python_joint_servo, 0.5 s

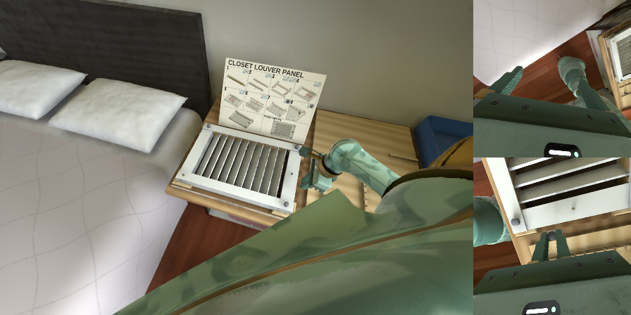R joints -28 37 10 111 72 -85 -18, 255 -392 884, 18 17 -97, 70 -71 0, 16. L joints 113 -22 79 95 -62 -134 -28, 392 413 1369, 0 0 -100, 0 -100 0, 110. Torso joints 491. Base. Head -28 56. Camera 88 -33 1516, 49 -26 -83, -47 -88 0
right.servo_j([-0.491, 0.644, 0.182, 1.934, 1.248, -1.481, -0.306])
right.gripper.move(0.016)
left.servo_j([1.978, -0.387, 1.383, 1.661, -1.090, -2.347, -0.491])
left.gripper.move(0.110)
torso.move(0.491)
base.move(0.000, 0.000, 0.000)
head.move(-0.488, 0.978)

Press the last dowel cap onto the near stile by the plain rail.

right.servo_j([-0.161, 0.498, -0.117, 1.911, 1.092, -1.676, -0.018])
right.gripper.move(0.000)
left.servo_j([1.976, -0.387, 1.384, 1.662, -1.089, -2.347, -0.492])
